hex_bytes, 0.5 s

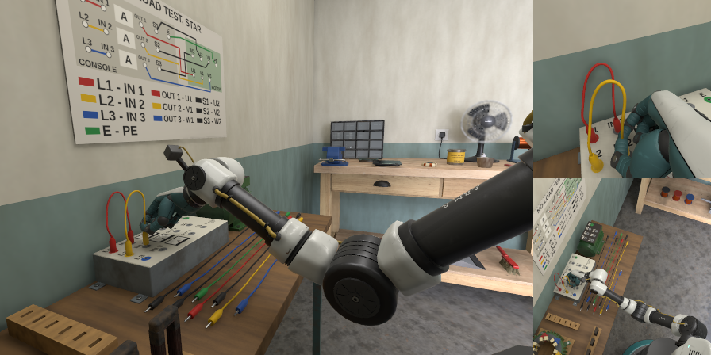R -274 209 547, -61 72 -34, -54 -5 84, 0, tips 19 40 106, 20 50 107, 7 43 68, -10 40 61, -21 40 55. Base. Camera 306, 0 17 99, 100 2 0

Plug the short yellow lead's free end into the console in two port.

73F7EE8AA800800800FFF80080080080080080080180F7C68038157C07F680A7D4800800800
